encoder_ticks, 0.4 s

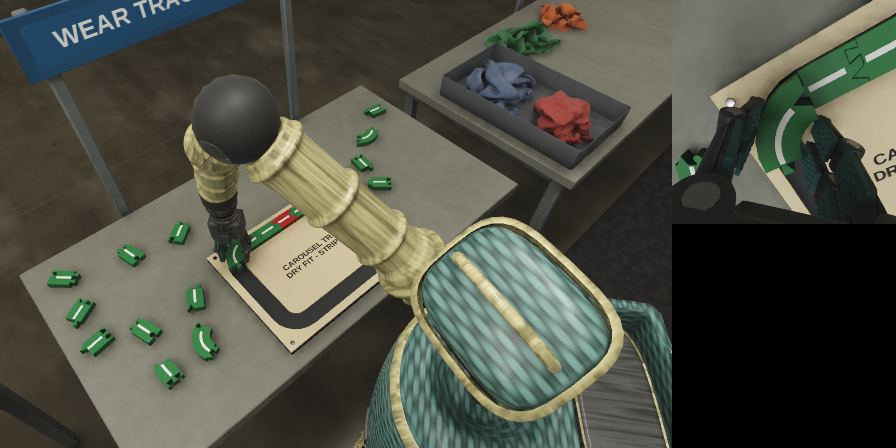R joints 141 -3 -28 120 39 -31 29, 590 -430 61, -1 0 -100, -100 -9 1, 51. Torso joints 636. Base. Camera 221 263 1090, 9 -62 -78, -99 -14 0
3654,2018,1726,3418,2490,1692,2377,51,636,0,0,2048

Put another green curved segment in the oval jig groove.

3642,2028,1733,3417,2494,1709,2372,42,636,0,0,2048
